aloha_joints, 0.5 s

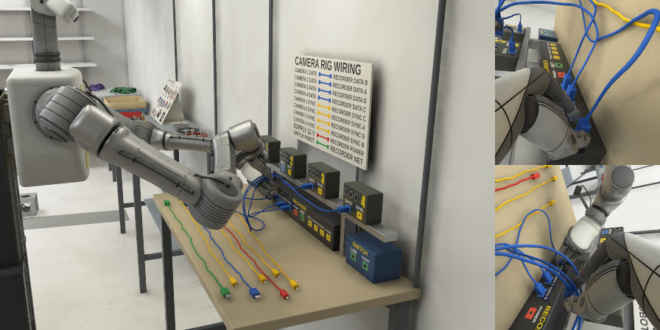R joints 50 30 -53 107 37 -56 -26, 694 20 177, 65 -1 -76, 2 100 0, 4, tips 16 36 135, 17 64 136, 7 49 68, -11 47 60. L joints 42 42 -46 82 81 -36 -81, 778 193 42, 65 -7 -75, 5 100 -4, 3, tips 16 -37 134, 17 -64 135, 7 -48 68, -11 -47 60. Torso joints 822. Base. Camera 57 -1441 652, 35 90 -27, 93 -36 0
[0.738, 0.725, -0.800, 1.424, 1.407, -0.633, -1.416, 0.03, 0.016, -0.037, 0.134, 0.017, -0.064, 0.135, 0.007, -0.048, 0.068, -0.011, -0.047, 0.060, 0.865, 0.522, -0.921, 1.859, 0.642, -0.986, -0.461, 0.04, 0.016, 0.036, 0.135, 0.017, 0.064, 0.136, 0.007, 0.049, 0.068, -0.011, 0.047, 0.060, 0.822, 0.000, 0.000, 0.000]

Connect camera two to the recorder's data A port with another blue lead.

[0.748, 0.713, -0.799, 1.394, 1.424, -0.637, -1.439, 0.00, 0.017, -0.046, 0.131, 0.019, -0.055, 0.132, 0.007, -0.049, 0.067, -0.011, -0.047, 0.060, 0.865, 0.522, -0.921, 1.855, 0.643, -0.985, -0.462, 0.00, 0.018, 0.057, 0.128, 0.021, 0.044, 0.129, 0.007, 0.049, 0.068, -0.011, 0.047, 0.060, 0.822, 0.000, 0.000, 0.001]
